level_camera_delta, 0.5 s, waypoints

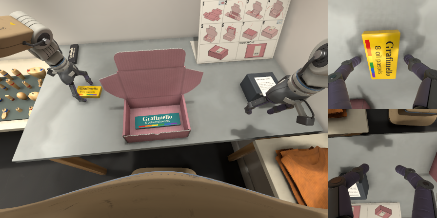R 307 408 226, 0 99 11, -100 0 -1, 50, tips 0 -34 146, 0 33 146. L -353 544 410, 17 98 -1, 4 0 100, 83, tips 0 50 146, 0 -50 147. Base. Head 0 60. Camera 564, 0 87 50, 100 0 0

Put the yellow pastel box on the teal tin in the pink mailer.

R501500500499500501501t500500500i500500500 L500500501500500500487t500494500i500507500 B500500500 E500499
